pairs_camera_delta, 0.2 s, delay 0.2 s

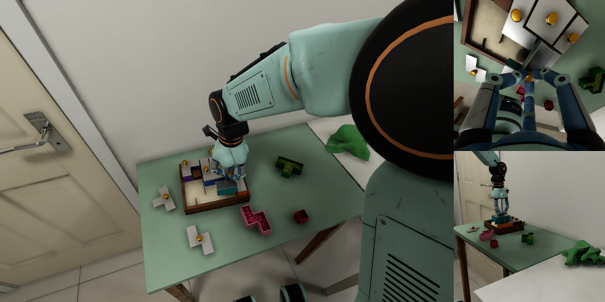R 9 67 631, 0 64 77, 96 -20 17, 8, tips 0 -12 145, 11 7 146, -10 6 146. Base. Camera 638, 0 -65 -76

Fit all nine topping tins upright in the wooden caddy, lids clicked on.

position x=+0 y=+18 z=+21 grip=+22 thumb thumb_x=+0 thumb_y=+28 thumb_z=-20 index index_x=-34 index_y=-20 index_z=-31 middle middle_x=+34 middle_y=-20 middle_z=-31
